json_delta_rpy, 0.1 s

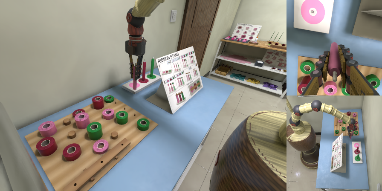R 702 -139 934, -1 1 -100, -99 -11 1, 19. Base. Camera 288 416 1262, 44 -70 -55, -83 -56 5

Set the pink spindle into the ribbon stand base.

{"arm": {"position": {"x": 10.0, "y": -13.0, "z": -2.7}, "rotation": {"roll": 0.1, "pitch": 0.1, "yaw": 9.8}, "grip": 0.07}}
